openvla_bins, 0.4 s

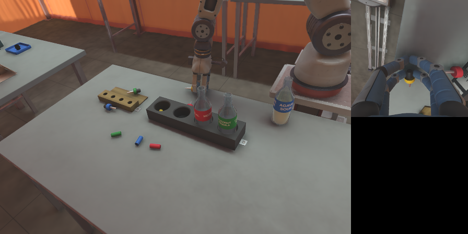R 103 -117 962, 4 73 68, -28 66 -69, 0, tips 19 -6 146, 18 6 146, -18 14 146, -18 -14 146. Base. Camera 582, -13 -74 -66

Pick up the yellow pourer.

127 113 114 128 128 128 0 128 125 129 128 131 129 128 131 128 128 125 128 128 128 128
